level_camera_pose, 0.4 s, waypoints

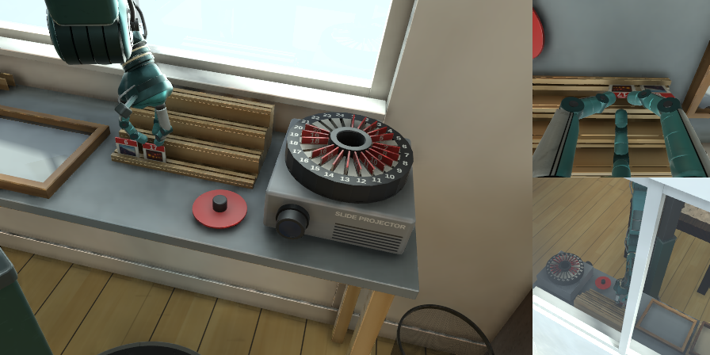R -201 509 738, 0 100 6, -75 -4 66, 21, tips 0 -18 153, 16 9 152, -16 10 152. Base. Camera 591, 4 63 77, 100 -7 0
R450627435500600506425496566021t500500500i500500500m500500500 B500500500

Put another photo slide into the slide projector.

R449635435500600500427500568021t500499500i500499500 B501500500
